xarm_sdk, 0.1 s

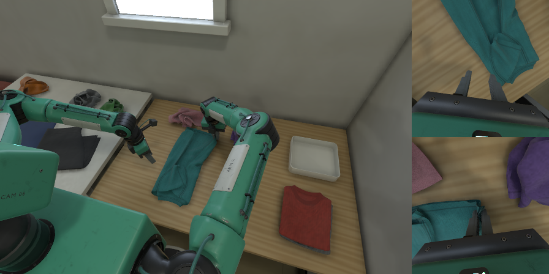R 730 -115 27, 3 -9 -100, -2 -100 9, 6. L 486 110 113, 5 -21 -98, -71 -69 11, 38. Base. Camera 59 -304 871, 60 22 -77, 28 -96 -5
right.set_servo_cartesian([729.9, -115.4, 27.3, 174.6, -1.8, -0.8])
right.set_gripper_position(45)
left.set_servo_cartesian([486.0, 110.2, 113.1, 173.7, -10.5, -44.7])
left.set_gripper_position(292)
base.move(0.0, 0.0, 0.0)

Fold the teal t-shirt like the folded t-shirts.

right.set_servo_cartesian([728.8, -107.8, 33.2, 170.1, -3.5, -1.1])
right.set_gripper_position(56)
left.set_servo_cartesian([486.0, 110.2, 113.2, 173.7, -10.5, -44.7])
